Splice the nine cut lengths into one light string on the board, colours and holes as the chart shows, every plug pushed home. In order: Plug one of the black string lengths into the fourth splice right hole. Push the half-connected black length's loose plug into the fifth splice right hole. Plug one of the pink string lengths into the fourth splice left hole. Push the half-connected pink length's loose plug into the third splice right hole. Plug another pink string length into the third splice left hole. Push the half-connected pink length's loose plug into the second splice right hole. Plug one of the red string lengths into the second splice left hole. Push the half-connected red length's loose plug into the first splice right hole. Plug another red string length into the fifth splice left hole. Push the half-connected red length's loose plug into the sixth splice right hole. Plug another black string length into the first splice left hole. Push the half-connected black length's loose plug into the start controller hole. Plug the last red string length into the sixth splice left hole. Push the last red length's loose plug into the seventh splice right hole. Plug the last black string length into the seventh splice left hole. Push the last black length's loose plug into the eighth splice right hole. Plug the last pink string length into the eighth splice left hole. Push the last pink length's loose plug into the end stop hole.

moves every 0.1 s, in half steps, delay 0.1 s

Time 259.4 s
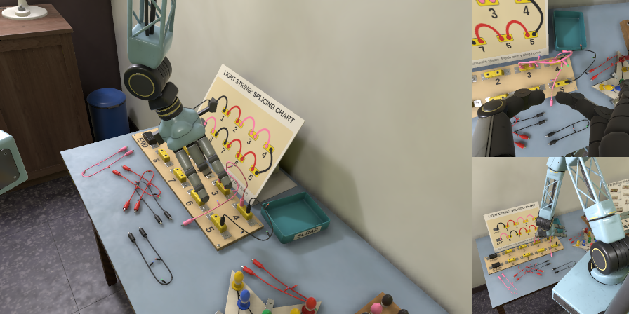C538 R488645418544590505533489406017t500478658i530624657m500519660r470625657e466468392

R506592478e573594499
R503590485502498502500
R502584489
R500556492
hold
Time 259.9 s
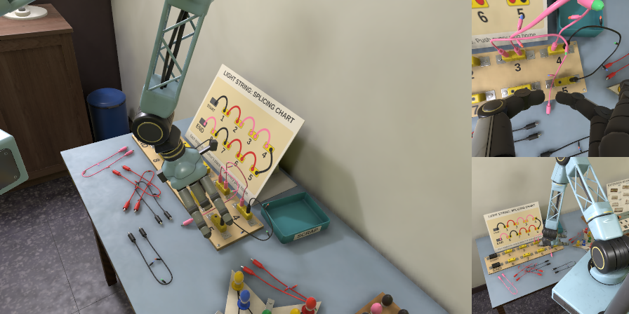C538 R489669413542590507536490407017t500478658i530624657m500519660r470625657e484492391

hold
R500498500
hold
hold
hold
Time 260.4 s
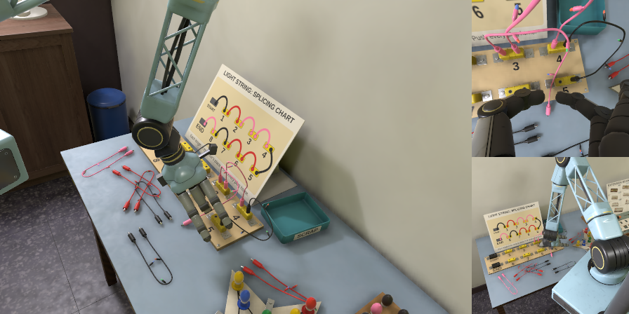C538 R489669413542590507536491407017t500478658i530624657m500519660r470625657e486495392

R486524491504500501500
R474548483507500503500e541562479
R479556486507500503500e541570481
R488548492e528560490
R493538497e518542498
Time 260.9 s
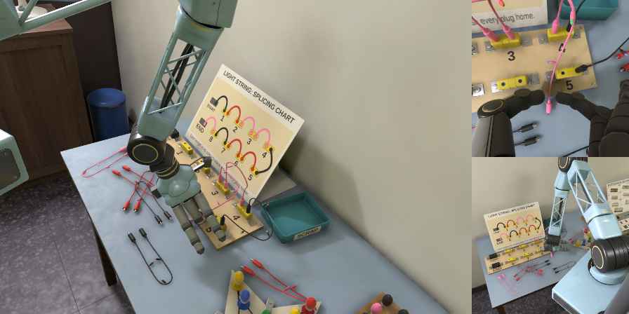C538 R485679410541591511536495407017t500478658i530624657m500519660r470625657e492505389

R498528498e511530502
R500514498e504516501
R500504500e502504500
Re500504500
hold
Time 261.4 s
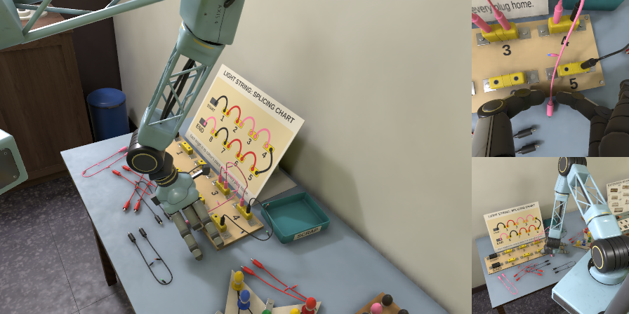C538 R485683410541590511536495407017t500479657i530624657m500519660r470625657e494512389

R500502498t500501501m500499500
Rt500504501m500495500
R497502497
Rt500504500m500495500
Rt500503500m500495500
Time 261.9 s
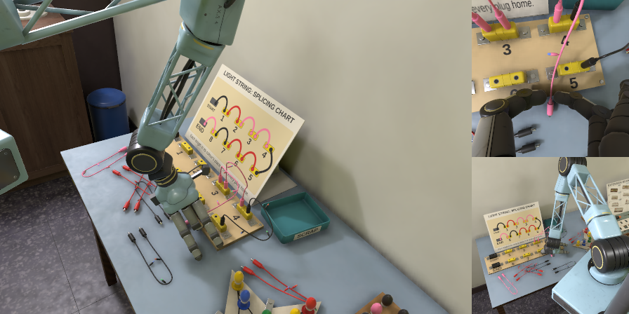C538 R484683410541590511536495407010t500482657i530624657m500515660r470625657e494512389

Rt500503500m500495500
Rm500495500
Rt500503501m500495500
Rt500503501m500495500
Rt500504501m500495500
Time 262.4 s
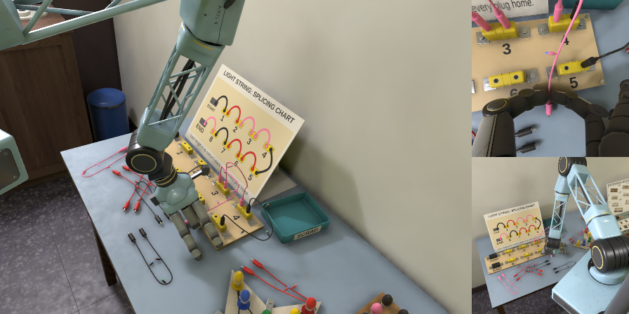C538 R484683410541590511536495407000t500485657i530624657m500508660r470625657e494512389

Rt500504501m500495500
Rt500504500
Rt500500499m500498499
R502504498t500507496i500497503m500488492r500496503
Rt500513491i500493506m500478484r500493506
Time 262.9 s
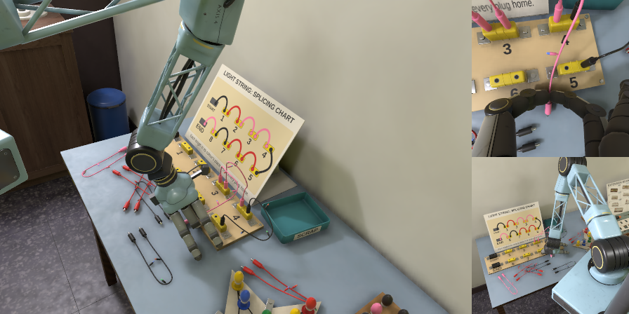C538 R484683410541590511536495407000t500487658i530624657m500507661r470625657e494512389

R502500498t500518489i500493506m500472479r500493506
R502490500i500492506r500492506
R500478500t500516490i500492506m500475482r500492506
R498460500t500513492i500492506m500480486r500492506
R500446500t500509494i500492505m500484490r500492505
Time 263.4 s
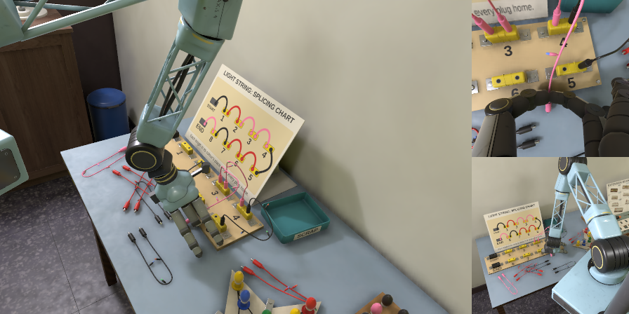C538 R484680410541590511536495407000t500488658i530614666m500505660r470614666e494510388

R500434500t500508495i500492505m500487492r500492505
R500434500i500492505m500486491r500492505e476426485
R500456500t500510494i500492505m500485490r500492505
Ri500493504m500484490r500493504
Ri500497502r500496502
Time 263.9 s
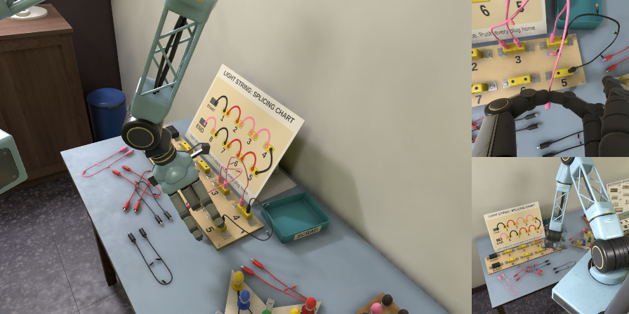C538 R484666410541590511536495407000t500487659i530602673m500506661r470602673e488493386

Rt500509495i500498501m500486491r500498501
Rr500498501
R486498503499506494500r500497501e497510515
R459494507493516485500t500509494i500499500e480526558
R441490513489524476500t500511493m500483489e454536602
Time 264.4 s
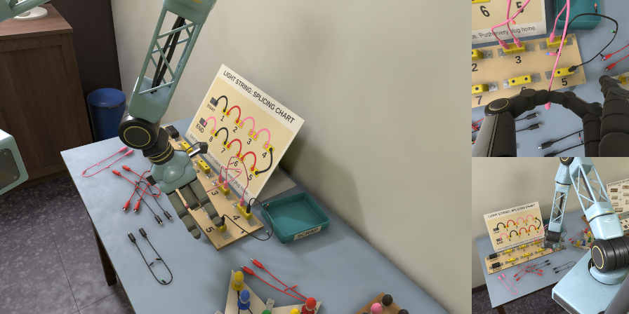C538 R482666410544589509533493406000t500487659i530599675m500506661r470597676e488494387

R447488530487528470500t500513492i500499500m500481487r500498500e436540622
R463488545489530466500t500514491i500498501m500479485r500499500e428542622
R479484566488530462500m500478485r500501500e415544620
R494482587489530457500t500514491i500500499m500477484r500503499e412548613
R503482602490528455500t500515490i500502499m500477483r500503499e416556602
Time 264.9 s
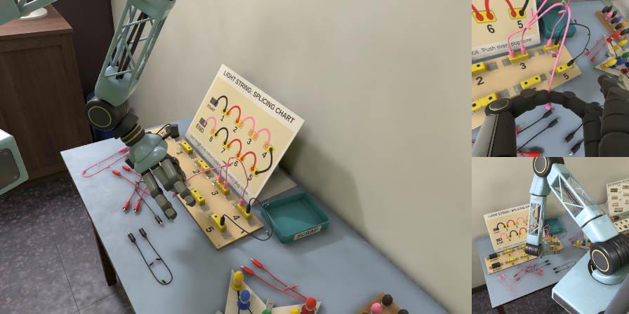C538 R473661422568572486503478403000t500487659i530596676m500505661r470596676e472504415

R510484604492528455500m500476483e419564591
R519486600495524456500t500516489m500476482e427568577
R527488597495520458500m500475481e436570563
R540490590496514464500t500517489i500499500e451568547
R550494581497510468500t500516489r500499500e461566537
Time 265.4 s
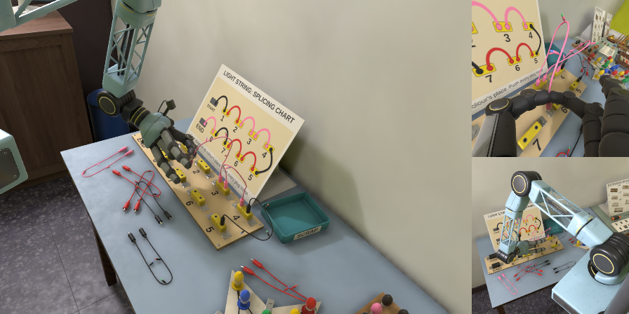C538 R480657450585539463470477407000t500488659i530598675m500505661r470598675e451523439

R549502567500508471500t500514491m500478485r500500499e467564529
R542514554499504478500t500512492i500502499m500481487r500502499e472566524
R531526538499502486500t500510494i500505498m500485490r500505497e481558516
R521536522500500492500t500508496i500507496m500488493r500508496e488554511
R511528512501498496500t500506497i500509495m500491495r500509495
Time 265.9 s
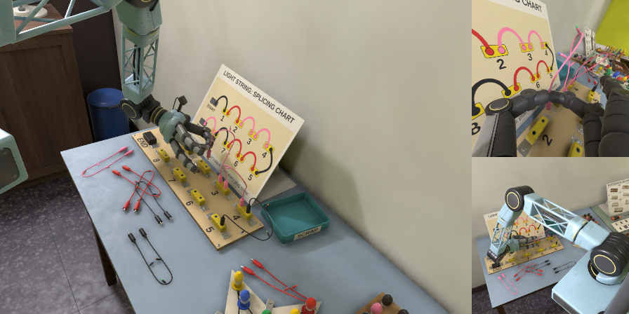C538 R490660462587524458461481410000t500487659i530601673m500506661r470600673e445537445

R503512503t500506496i500509495m500490494r500509495
Rt500507495i500507496m500489493
Ri500503498m500488492
Rt500508495i500497502m500487492r500498502
Ri500494503r500494504
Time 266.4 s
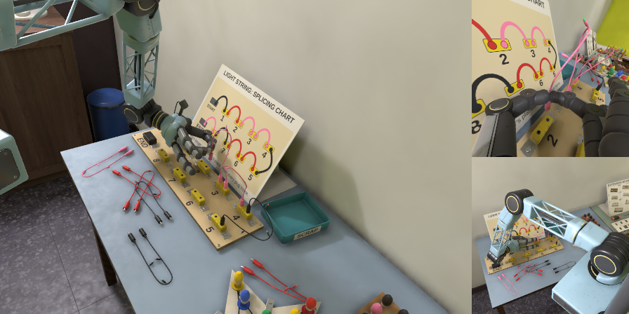C538 R491663463588523459462482409000t500487659i530610668m500506662r470610668e444542445

Rt500509494i500493504m500486491r500492505
Ri500493504
Rt500510494i500493504m500485490r500495503
Ri500493504r500495502
R500500500i500494503r500495502
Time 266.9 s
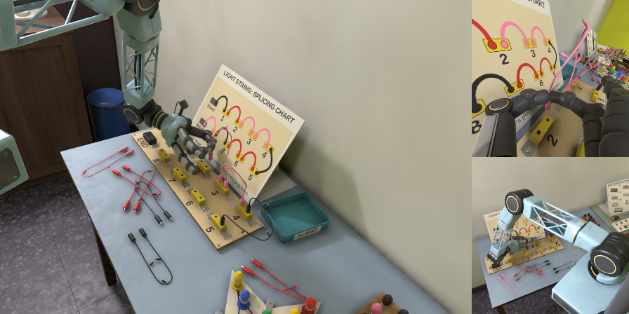C538 R491663463588523459462482409000t500487659i530600674m500506661r470602673e444542445

R494504501r500496502
R484508501i500497501r500496502
R482512502
R486514501
hold
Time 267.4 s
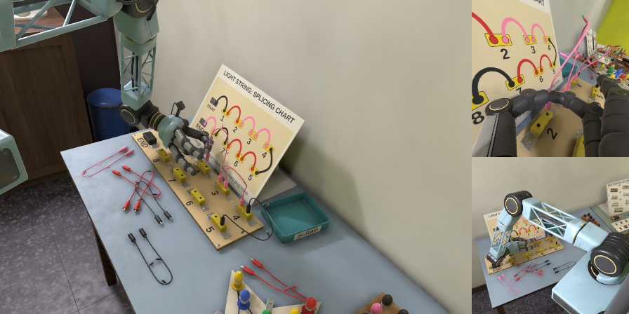C538 R488665464588523459462482409000t500487659i530595676m500506661r470595676e443543446

R498502500
hold
hold
hold
R500500500
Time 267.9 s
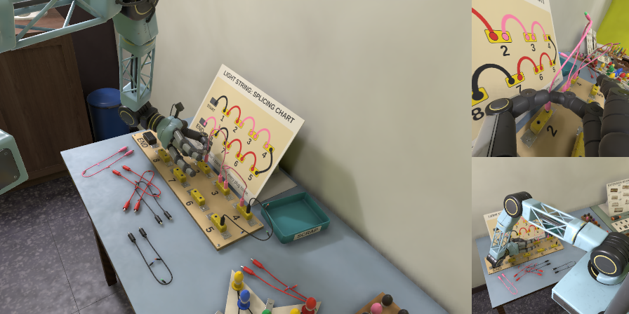C538 R487665464588523459462482409000t500487659i530594676m500506661r470595676e442544446

R500502500
R500504500
R502506500
R503506497
R503506497
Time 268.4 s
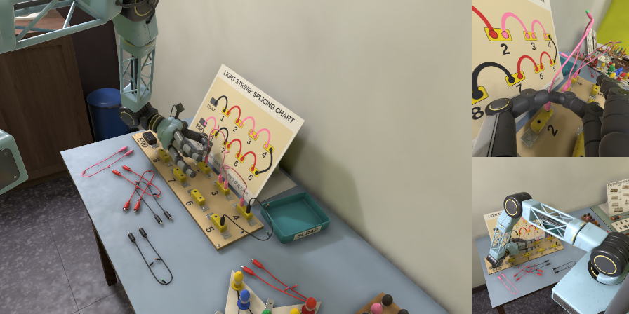C538 R488666464588523459462482409000t500487659i530594676m500506661r470595676e442545447

R503506497
R502506498
R499504496
R497504495
R494504493t500508495i500501499m500488492r500501499
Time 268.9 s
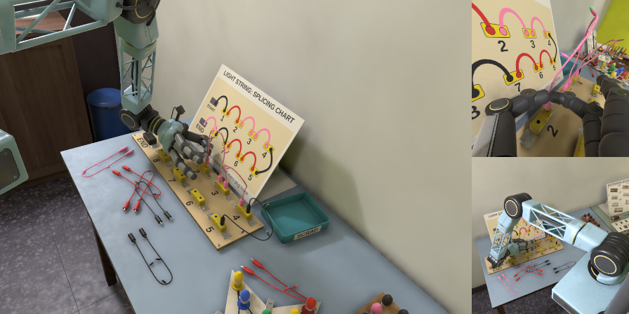C538 R488668463588523459462482409000t500487659i530594676m500506661r470595676e442546446

R492504491t500505497i500505498m500491495r500505498e507504496
R492504493i500511495m500493496r500511494e505502497
R497508497i500514493r500514493
R498512498i500513492r500513492
R498512498i500510494r500510494
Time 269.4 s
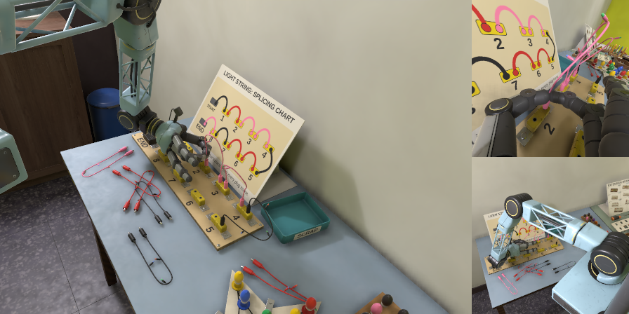C538 R487669461588523459462482409000t500487659i530606671m500507662r470607670e443547446

R500512500i500507495r500507495
R500512500i500505497
R498514500i500503498r500503498
R498514500
R498512500i500503497r500501499
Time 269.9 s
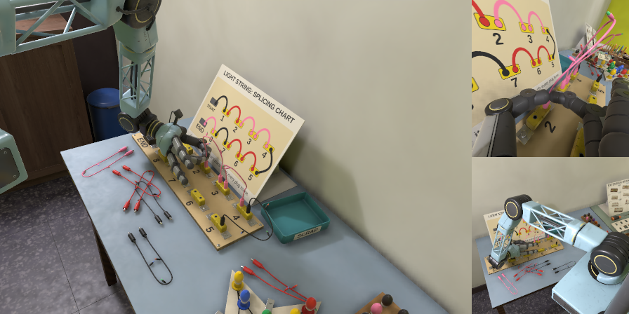C538 R487670462588523459462483409000t500487659i530616664m500507662r470616664e442549446

R498514498
R498516498i500502498
R500500500500500500500i500499501r500501499
R498500500
hold
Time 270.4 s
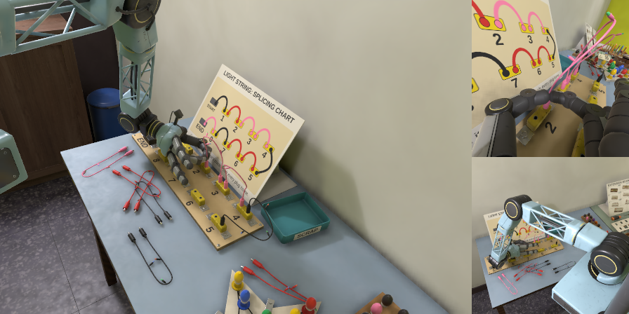C538 R487670462588522459462483409000t500487659i530618662m500507662r470616664e442549447

hold
hold
hold
R500500500500500500500
hold
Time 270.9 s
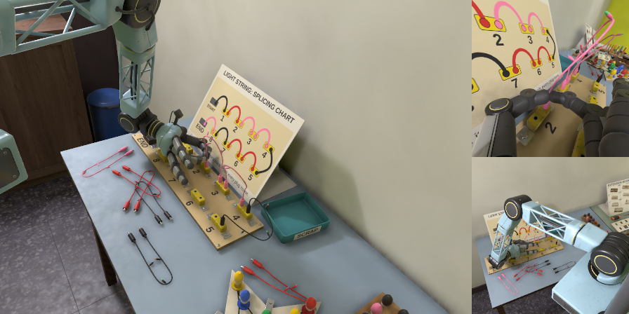C538 R487670462588522459462483409000t500487659i530617664m500507662r470617663e442549447

hold
hold
R500500500
hold
hold
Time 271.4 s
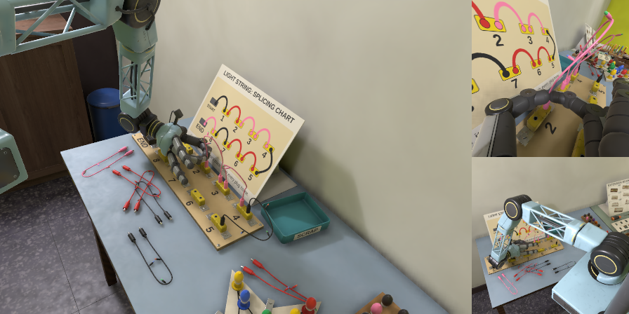C538 R487670462588522459462483409000t500487659i530617664m500507662r470617663e442549447

hold
hold
Rt500504497i500501499m500494496r500501499
Rt500499498i500504497m500501497r500504497
Rt500493499i500507494m500510498r500507495
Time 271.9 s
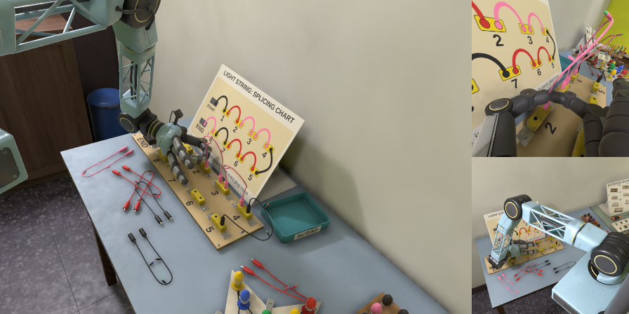C538 R487670462588522459462483409000t500487659i530617663m500507662r470617663e442549447

Rt500491500i500507494m500512499r500507494
Rt500492499m500512500
Ri500504496m500506500r500502498
Rt500499499i500503497
hold
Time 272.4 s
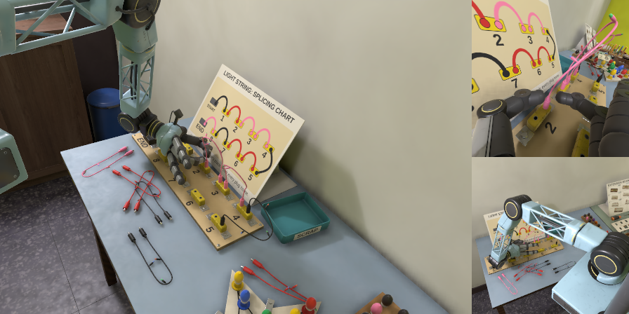C538 R487670462588522459462483409018t500478658i530623659m500520660r470625657e442549447

Ri500504497
hold
R498498500i500502498
R492498502500500502500
R484492503
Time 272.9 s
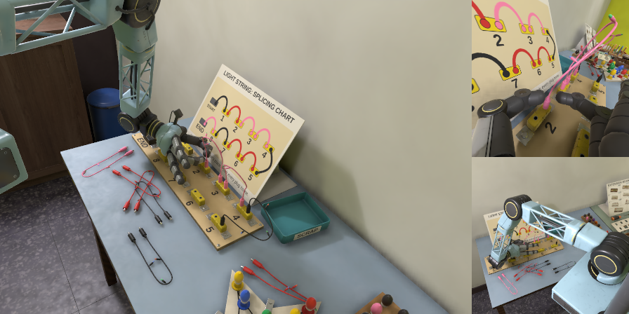C538 R487670462588522459462483409017t500479657i530625657m500520660r470625656e442548447

R479484507
R477472509498500500500
R478460511
R478450511e494458501
R478442511e498452498
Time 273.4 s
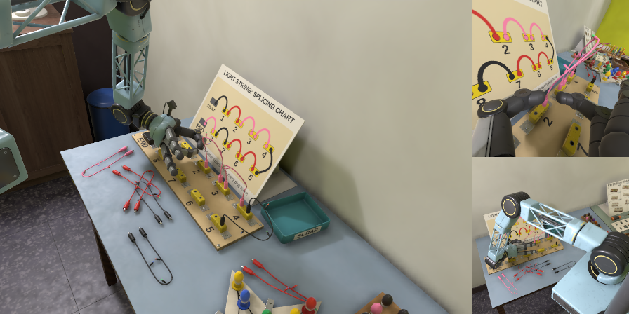C538 R481663464588523459462482409017t500479657i530625657m500520660r470625656e439543448

R483452508e498462498
R492476502
hold
hold
hold
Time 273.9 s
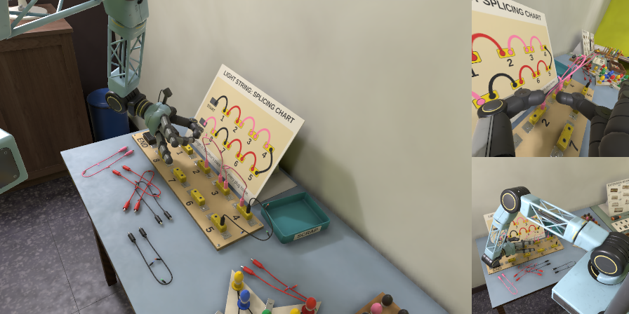C538 R478655465588523459462482409017t500479657i530625657m500520660r470625656e439535448

R495474495523506495500
R492448490547514492500
R489436488556518492500e523414475
R489438486556520492500e526420470
R489438488555522490500e522422469
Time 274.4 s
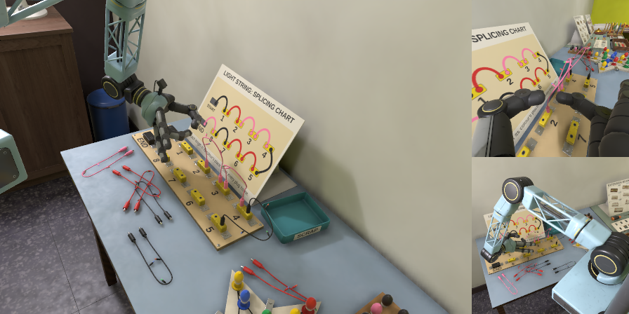C538 R476644463586531459453515413017t500479657i530625657m500520660r470625656e441523444

R491438488553524491500e518424468
R489442486551524491500e515426466
R488448484551526491500e513430465
R486458484551528491500e511440467
R486470483549530491500e512450469
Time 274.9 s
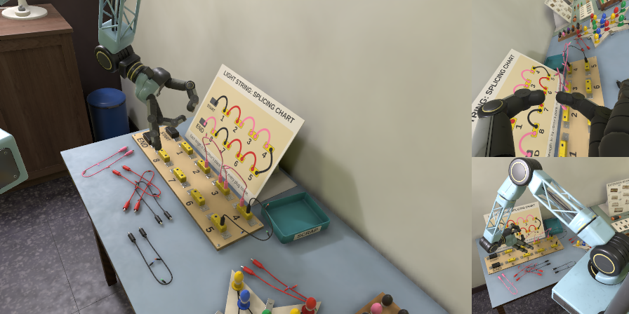C538 R473629460580544460440558444017t500479657i530625657m500520660r470625656e446501435

R484482483549530491500e511460473
R484492483549532491500
R484496481550534493500
R483498479548534494500
R483498479545536492500e511472475
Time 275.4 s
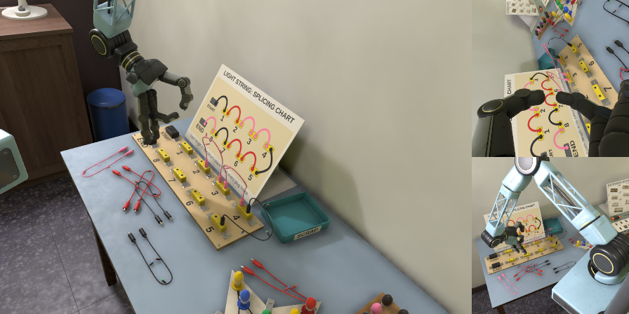C538 R468626455573557461437578496017t500479657i530625657m500520660r470625656e448490428

R481498479545538492500e511476477
R484498481545538492500e511472475
R483498479544540495500
R483498479542542495500
R483498479542542495500
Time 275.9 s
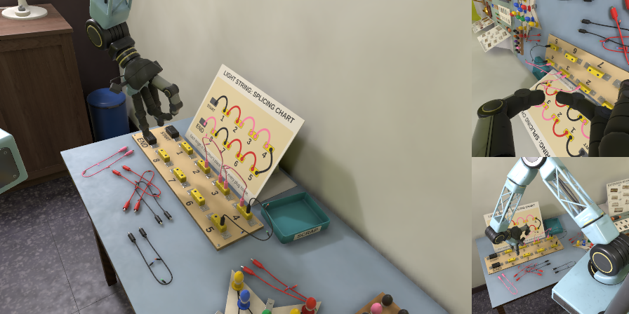C538 R463626449564568463452572550017t500479657i530625657m500520660r470625656e450483422

R483498479540544494500
R483498479538544494500e509476474
R482500481538544496500e512476471
R483498479538546496500e508474470
R483498479536548496500
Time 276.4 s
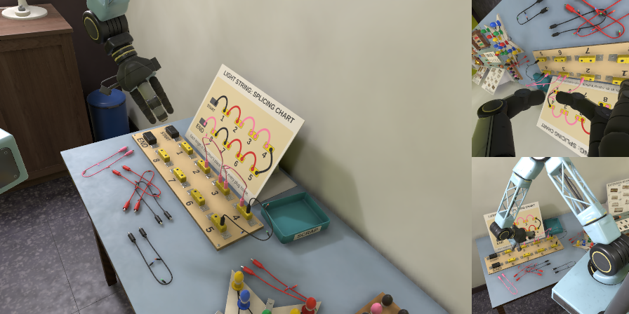C538 R457626443553578467490545589017t500479657i530625657m500520660r470625656e452474413

R481500479534550497500
R483498479532550497500
R483498479530550498500e504476472
R483498479530552498500e506478472
R483500479528552498500e504478472
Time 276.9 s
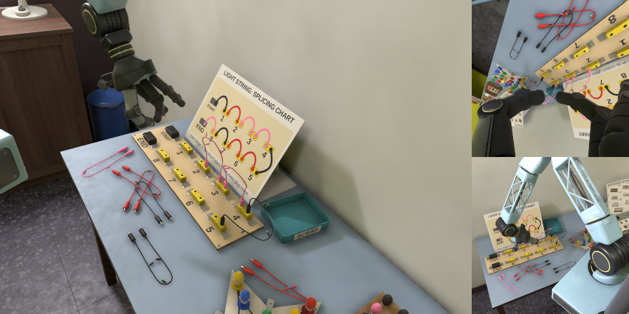C538 R453626438542585469532518593017t500479657i530625657m500520660r470625656e451468408

R484500481526552498500e500478473
R481502479526554498500e499480476
R484510481524554499500e502486481
R486522481522554499500e506496490
R486542484520556500500e513512505
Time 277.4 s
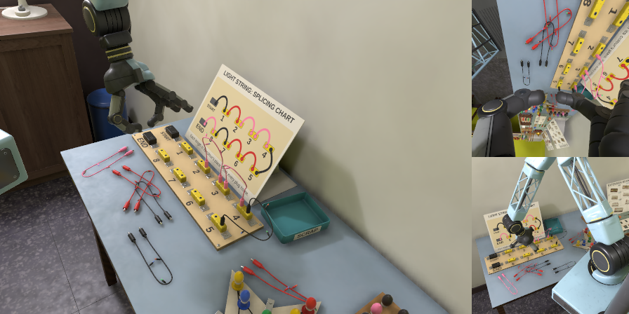C538 R448628433530592473574496567017t500479657i530625657m500520660r470625656e451463402

R488558484520556500500e518526517
R489572486518556500500e520538524
R489582486517556503500
R489588486517558503500
R489588486515558501500
